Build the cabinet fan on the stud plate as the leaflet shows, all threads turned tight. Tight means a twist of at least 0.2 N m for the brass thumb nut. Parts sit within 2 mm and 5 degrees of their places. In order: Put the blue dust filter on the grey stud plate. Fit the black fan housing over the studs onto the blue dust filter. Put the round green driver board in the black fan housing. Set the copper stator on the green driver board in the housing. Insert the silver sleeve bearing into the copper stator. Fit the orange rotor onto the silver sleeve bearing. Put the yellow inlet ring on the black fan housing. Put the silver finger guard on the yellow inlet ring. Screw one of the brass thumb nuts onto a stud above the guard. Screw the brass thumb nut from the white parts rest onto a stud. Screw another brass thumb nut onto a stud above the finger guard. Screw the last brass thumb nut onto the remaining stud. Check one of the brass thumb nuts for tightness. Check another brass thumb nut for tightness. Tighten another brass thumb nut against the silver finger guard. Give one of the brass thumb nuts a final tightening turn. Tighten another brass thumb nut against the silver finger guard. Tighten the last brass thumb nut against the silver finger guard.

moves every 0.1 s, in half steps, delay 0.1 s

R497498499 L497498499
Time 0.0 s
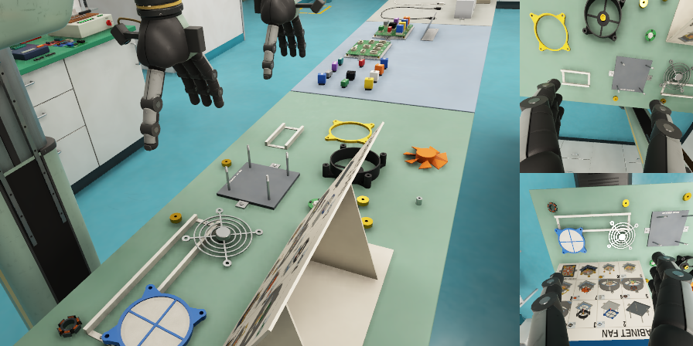C533 R466563395501600500541500591126t500425645i523574647m500574647r477574647e434465333 L505573481500600500458500409126t500576645i523426647m500426647r477426647e475454531

R497502499 L497502499
R497514499e501516502 L497512499e503516497
R496530500e500532500 L497528499e501532497
R496542500e500546500 L496540500e503544497
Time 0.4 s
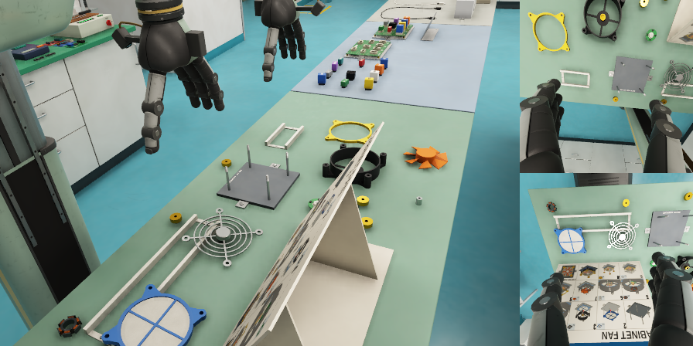C533 R466565395500600500541500591126t500425645i523574647m500574647r477574647e434466333 L505576481500600500458499409126t500576645i523426647m500426647r477426647e475455531

R497550499e502550499 L497550499e507546495
R497552499e504552500 L497552499e509548494
R497544499e503546501 L497544499e505544496
R497540499e500542500 L497538499e501542497
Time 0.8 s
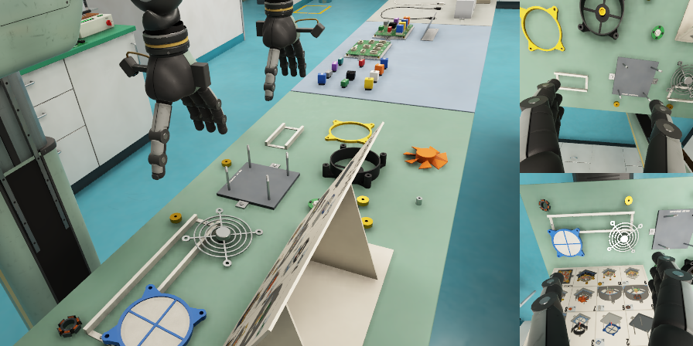C533 R467576395500600500541500591126t500425645i523574647m500574647r477574647e435477333 L505587481499600500458499409126t500576645i523426647m500426647r477426647e475465531

R495540498e500542500 L496538500e501542497
R495540498e500544500 L496540500e503542497
R497540499e502544499 L497540499e503542497
R497540499e501544502 L498538501e503542497
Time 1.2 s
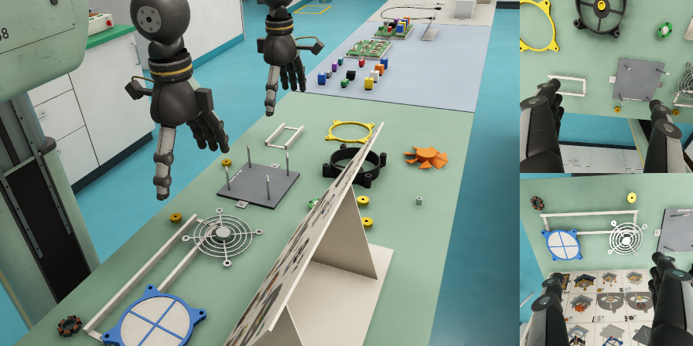C533 R466585394500600500541500591126t500425645i523574647m500574647r477574647e435486333 L505596481500600500458499409126t500576645i523426647m500426647r477426647e475474531

R497538499e501540502 L497536499e501540497
R497528499e498534501 L497528499e497538499
R497516499e498522501 L497514499e497526499
R497502499
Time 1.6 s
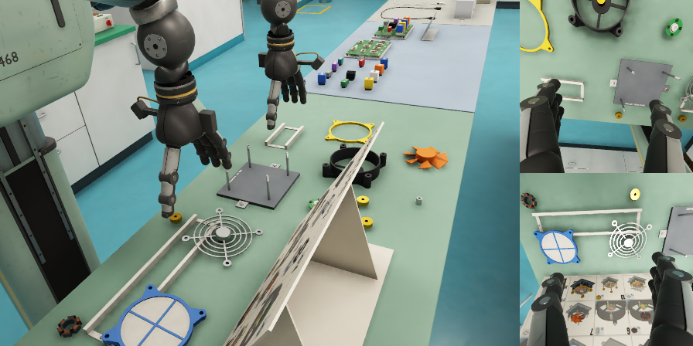C533 R466593394500600500541500591126t500425645i523574647m500574647r477574647e434494333 L505603481500600500458500409126t500576645i523426647m500426647r477426647e475483531

hold
hold
hold
R497502497
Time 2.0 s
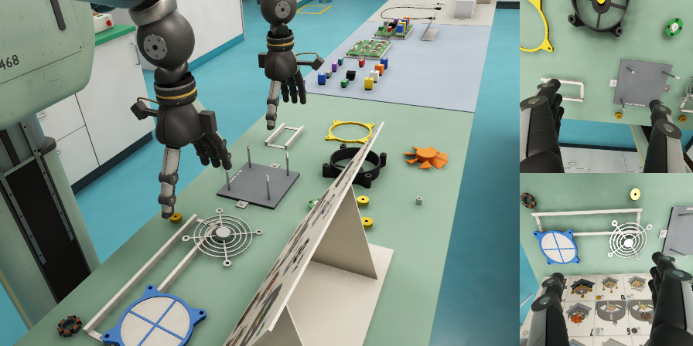C533 R466593394500600500541500591126t500425645i523574647m500574647r477574647e434495333 L505603481500600500458499409126t500576645i523426647m500426647r477426647e474484531

R490508485
R481518469503500501500
R472530447504502505500
R464542428505504507500
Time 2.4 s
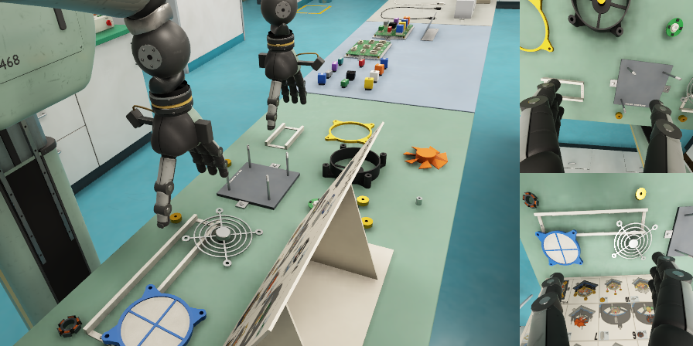C533 R464595390500600501541499591126t500425645i523574647m500574647r477574647e433496330 L505603482500600499458499409126t500576645i523426647m500426647r477426647e475484531

R459550420504504505500
R455552417504502505500e448532430
R458550418505502507500e447530439
R459552420505502507500e444532441
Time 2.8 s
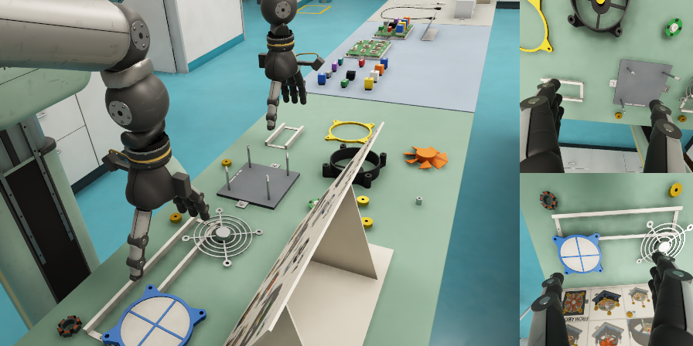C533 R456606373495600504544498590126t500425645i523574647m500574647r477574647e423504315 L505603481500600500458499409126t500576645i523426647m500426647r477426647e475484531

R466560432504502505500
R473562450503502503500
R484556472501502502500
R494542490
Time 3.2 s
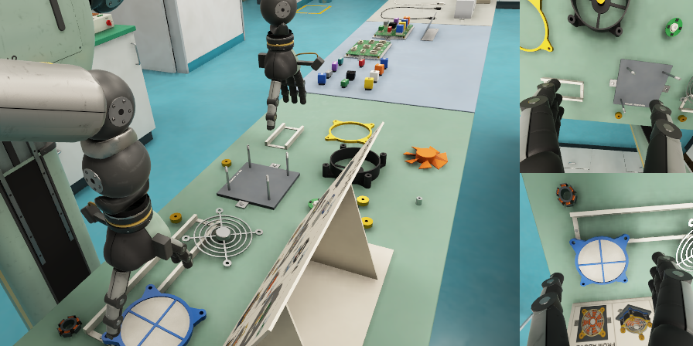C533 R449619360492599508545497589126t500425645i523574647m500574647r477574647e413512305 L505603481500600500458499409126t500576645i523426647m500426647r477426647e474484531

R497522499
hold
R498500501
hold
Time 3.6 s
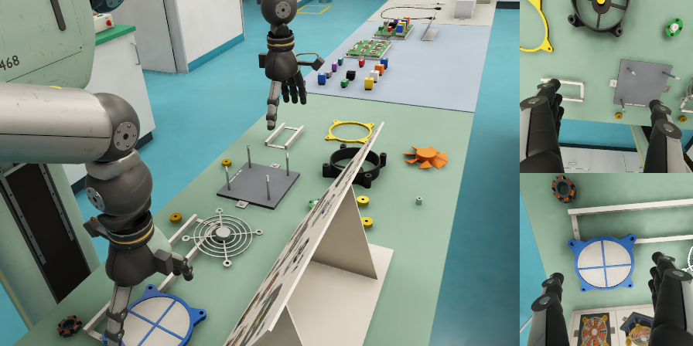C533 R449624359492599507545497589126t500425645i523574647m500574647r477574647e413515305 L505603481500600500458499409126t500576645i523426647m500426647r477426647e474484531

hold
hold
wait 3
R499512498501500502500
R501528497500500504500
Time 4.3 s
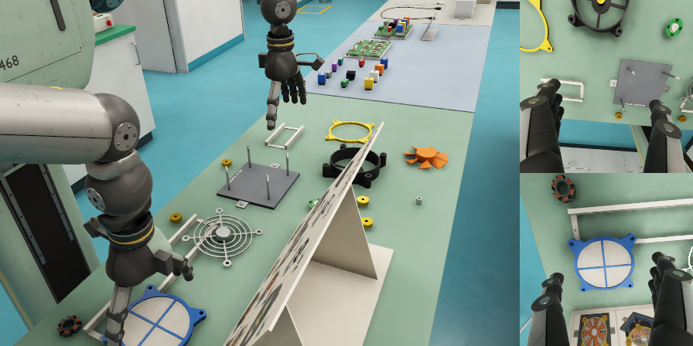C533 R449624359492599507545497589126t500425645i523574647m500574647r477574647e413516305 L505603481500600500458499409126t500576645i523426647m500426647r477426647e474484531

R501542497
R501546497499500503500e520522511
R499538498
R499524498
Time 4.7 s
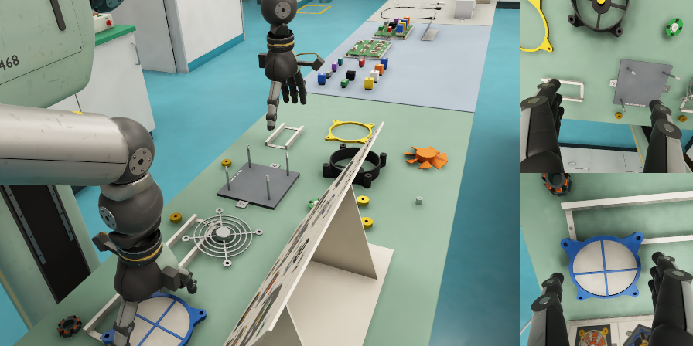C533 R449632359489599507545499589126t500425645i523574647m500574647r477574647e417520307 L505603481500600500458499409126t500576645i523426647m500426647r477426647e475484531

R497512499
hold
hold
hold
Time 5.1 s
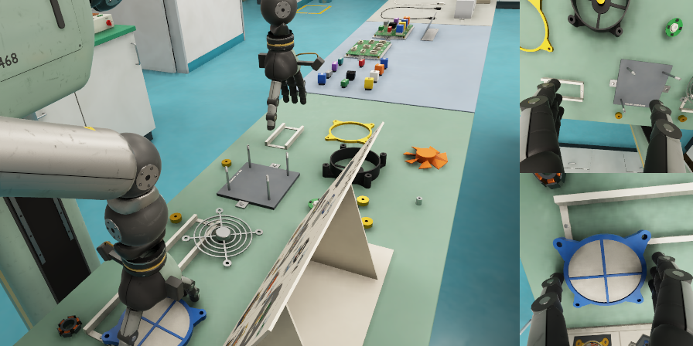C533 R450635358489599507545499589126t500425645i523574647m500574647r477574647e418522308 L505603481500600500458499409126t500576645i523426647m500426647r477426647e475484531

hold
hold
R496498500
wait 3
Rt500503500i500497500m500497500r500497500
Rt500507500i500493500m500493500r500493500
Rt500510500i500490500m500490500r500490500
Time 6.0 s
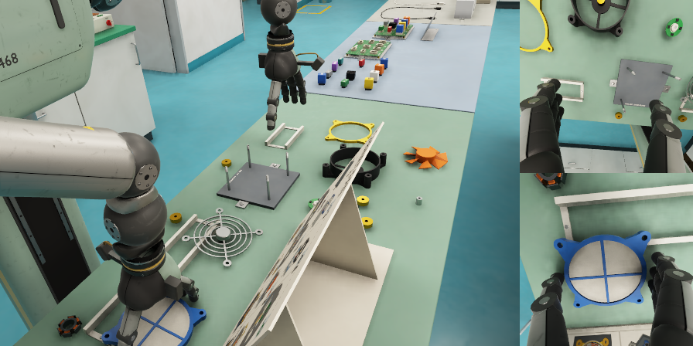C533 R449635358489599507545499589126t500426645i523572647m500572647r477572647e417522308 L505603481500600500458499409126t500576645i523426647m500426647r477426647e475484531

Rt500511500i500490500m500490500r500490500
Rt500505501i500502500m500501500r500502500
Rt500500501i500503500m500499501r500503500
Rt500504503i500501501m500496502r500500501
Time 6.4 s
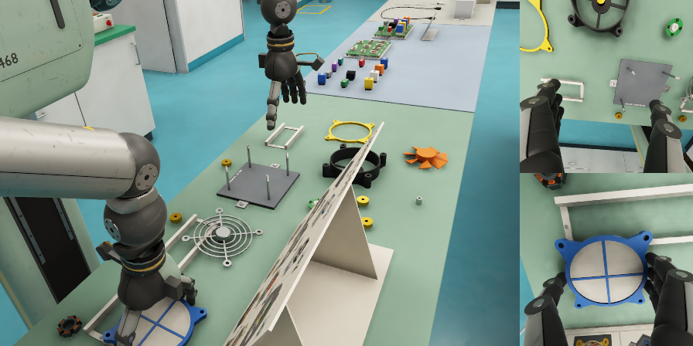C533 R449635358489599507545499589118t500433645i523565647m500568646r477566647e417522308 L505603481500600500458499409126t500576645i523426647m500426647r477426647e475484531

Ri500497501m500494502
Rt500506502i500495501m500493502r500495501
Rt500507501m500493501
hold
Rt500507501m500493501
Ri500498500r500497500
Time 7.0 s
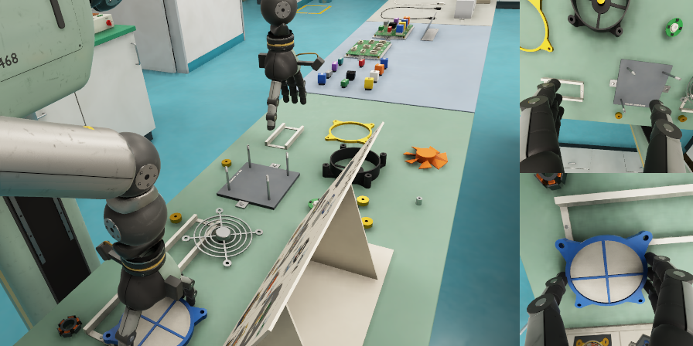C533 R449635358489599507545499589116t500433646i523563648m500567647r477563648e417522308 L505603481500600500458499409126t500576645i523426647m500426647r477426647e475484531

R497492499t500508501m500492502
R497482499
R500462504500498500500
R502438510499496498500
R510432530500490496500
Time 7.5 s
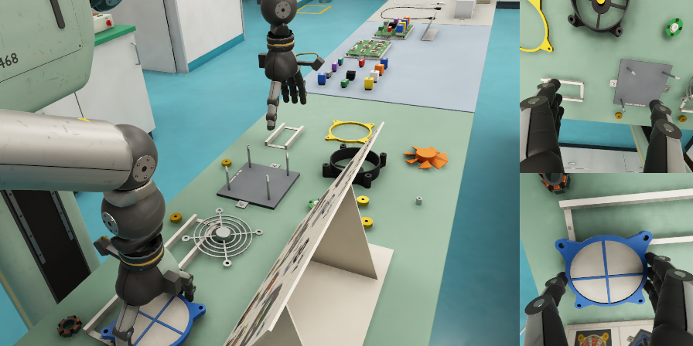C533 R450631359489599507545499589115t500433646i523563648m500567647r477563647e417520307 L505603481500600500458500409126t500576645i523426647m500426647r477426647e475484531

R523446562500482494500e538466536
R532460584500474494500e560474558
R533466592500472494500e565480569
R534466594499472492500e561480570
